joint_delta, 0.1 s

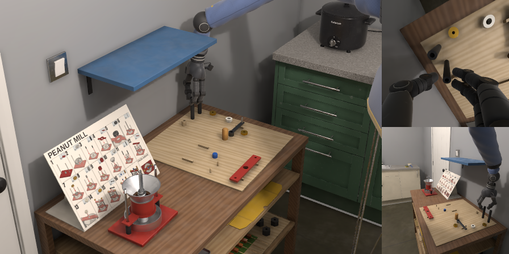R joints 84 68 -117 67 -50 13 -23, 736 -802 911, 14 7 -99, -46 89 -1, 30, tips 0 -27 176, 15 25 178, -15 25 178. Torso joints 918. Base. Camera 715 1521 2129, 1 -86 -51, -100 0 -1

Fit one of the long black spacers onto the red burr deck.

R500500500500500500500499t500502500i500498500m500498500 B500500500
